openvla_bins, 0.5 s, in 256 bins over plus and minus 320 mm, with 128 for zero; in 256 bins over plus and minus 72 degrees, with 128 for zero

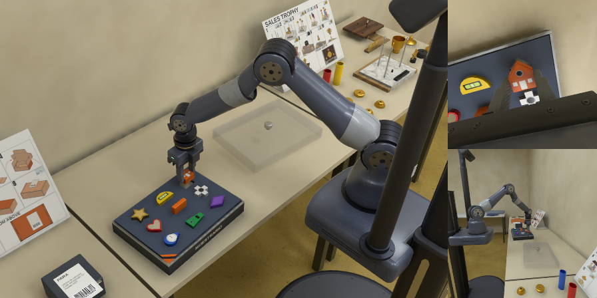R -118 78 1654, -2 76 66, 65 -49 58, 39. Base. Camera 1232, 2 -76 -65

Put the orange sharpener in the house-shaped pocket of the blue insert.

128 131 130 127 128 128 67 128 128 128
